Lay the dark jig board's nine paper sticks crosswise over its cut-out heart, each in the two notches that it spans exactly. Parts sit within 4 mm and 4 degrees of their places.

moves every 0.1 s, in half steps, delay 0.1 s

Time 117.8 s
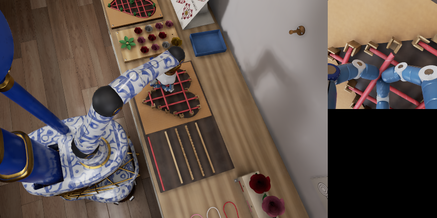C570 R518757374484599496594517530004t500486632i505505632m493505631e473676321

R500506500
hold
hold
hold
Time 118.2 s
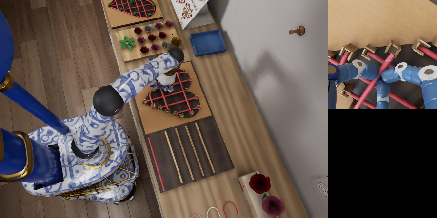C570 R518759374484599497594516529004t500486632i505505632m493505631e473676321

R500506500
R498514502
R498518502
R500518500
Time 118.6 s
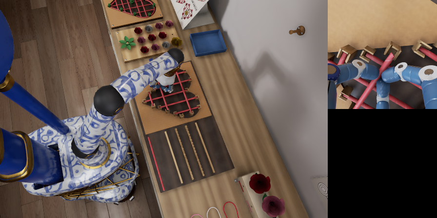C570 R518761374484599497594516529004t500486632i505505632m493505631e473676321

R500514500
R500510500
hold
hold
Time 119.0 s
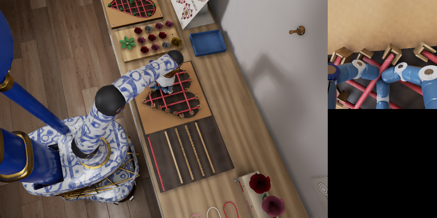C570 R518764374484599497594516529004t500486632i505505632m493505631e474677321

hold
Rt500504498i496496496m503497497
Rt500500499i503500499m498500499
Rt500495500i510504500m492504501
Rt500493501i512505501m490505502
Rt500494501i511505502m491504502
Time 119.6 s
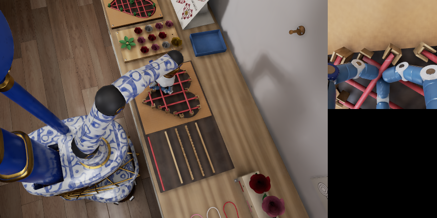C570 R518764374484599497594516529012t500483632i511507631m489507631e474677321

Ri505503501
Rt500499500m498501500
hold
R500494500
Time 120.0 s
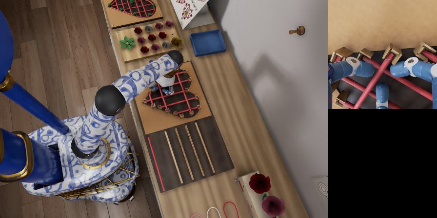C570 R518764374484599497594516529026t500479633i518510633m482510633e474677321

R500484500
R499472496504500498500
R499462490509500491500
R494454470519502475500
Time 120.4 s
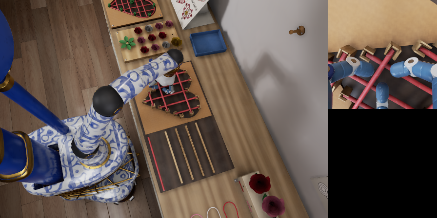C570 R518758373487599500595512530026t500479633i518510633m482510633e470674319

R488452441533502456500
R483462413537504443500
R480476394533504439500
R481490385518504449500
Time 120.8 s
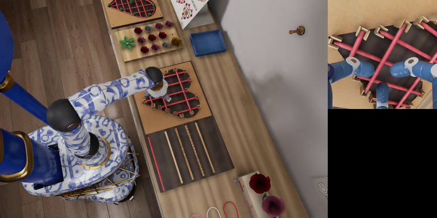C570 R516750360521595523593473526026t500479633i518511633m482510633e444666305

R481498383500504468500
R483500385488504485500
R486500387479504497500
R488504387473504511500
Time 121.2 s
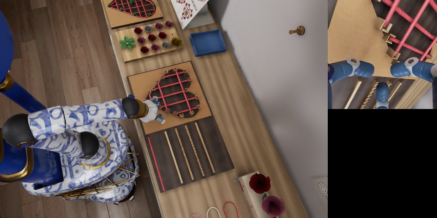C570 R512749330542588520585453525026t500479633i518511633m482510633e412670293

R488508387471504528500
R493516396475504541500
R495530410478502551500
R498538434484502546500
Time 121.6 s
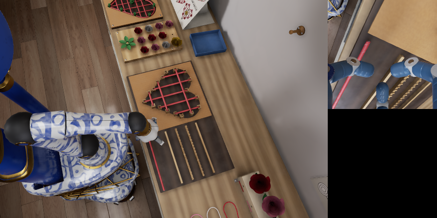C570 R509754307517598504594482530026t500479633i518511633m482510633e422668296

R499538464492502533500
R500530484496500519500
R501518494497500506500
R500508498
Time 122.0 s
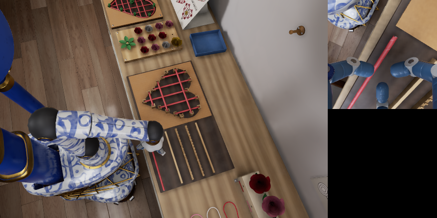C570 R509760302501600501596498529026t500479633i518511633m482510633e433666298

hold
hold
hold
R500512500
R502526500498500502500
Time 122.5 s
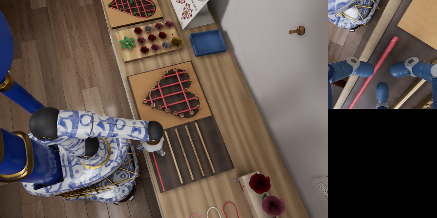C570 R509761302502600500596498529026t500479633i518511633m482510633e434666298

R502528500
R500526502
R498520500
R500512500
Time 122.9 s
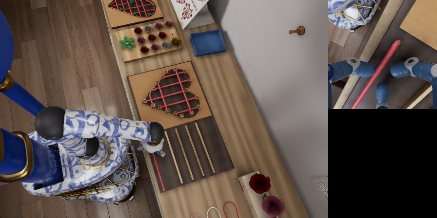C570 R509767302500600499596500529026t500479633i518511633m482510633e438666299

R500506500
hold
hold
hold
Rt500506500i496497500m504497500
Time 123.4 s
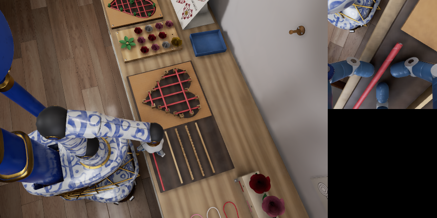C570 R509768302500600499596500529026t500479633i518511633m482510633e438666299

hold
Rt500505500i496497500m504497500
Rt500504500i496498500m505498500
Rt500504500i495498500m505498500
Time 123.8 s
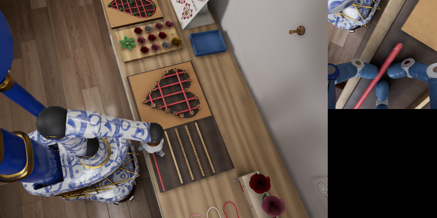C570 R509768302500600499596500529014t500485633i513507633m487507633e438666299

Rt500504500i495498500m505498500
Rt500499500i495497500m505497500
Ri496496499m505496499
Ri495496499m505496499
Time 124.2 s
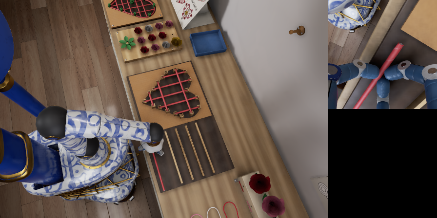C570 R509768302501600499596500529007t500485633i508506633m492506633e438666299

Rt500500499i495496499m504496499
Rt500503498i498499498m502498498
Rt500505497i496498496m504497496
R500496500i496498496
